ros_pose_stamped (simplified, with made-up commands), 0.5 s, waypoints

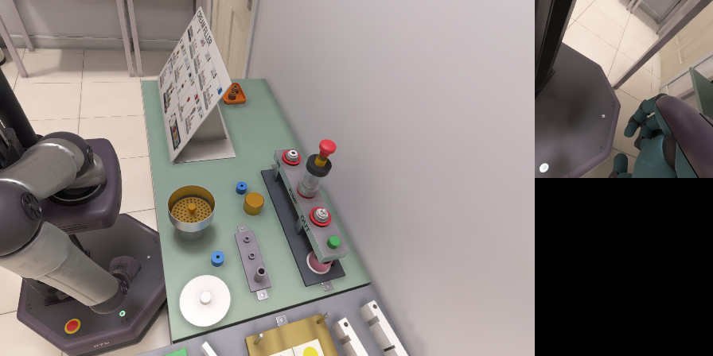R 124 -179 533, 0 0 -100, 17 99 0, 12, tips 17 28 106, 17 66 108, 7 44 74, -10 40 66, -22 39 59. Base. Camera 258 -582 1476, 34 56 -75, 93 -31 19
pose: {position: {x: 0.1236, y: -0.1793, z: 0.5329}, orientation: {x: -0.083, y: -0.997, z: -0.001, w: 0.001}}
gripper: {position: 0.0117}
thumb: {thumb_x: 0.0174, thumb_y: 0.0282, thumb_z: 0.1063}
index: {index_x: 0.0174, index_y: 0.0659, index_z: 0.1078}
middle: {middle_x: 0.0067, middle_y: 0.0438, middle_z: 0.0742}
ring: {ring_x: -0.0103, ring_y: 0.0401, ring_z: 0.0659}
little: {little_x: -0.0216, little_y: 0.0391, little_z: 0.0594}
base: {forward: 0.0000, left: 0.0000, turn_left: 0.000}

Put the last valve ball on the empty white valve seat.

pose: {position: {x: 0.1241, y: -0.1791, z: 0.4080}, orientation: {x: -0.083, y: -0.997, z: -0.001, w: 0.001}}
thumb: {thumb_x: 0.0173, thumb_y: 0.0282, thumb_z: 0.1063}
index: {index_x: 0.0172, index_y: 0.0658, index_z: 0.1077}
middle: {middle_x: 0.0066, middle_y: 0.0439, middle_z: 0.0743}
ring: {ring_x: -0.0104, ring_y: 0.0403, ring_z: 0.0660}
little: {little_x: -0.0212, little_y: 0.0391, little_z: 0.0593}
base: {forward: 0.0000, left: -0.0002, turn_left: 0.000}
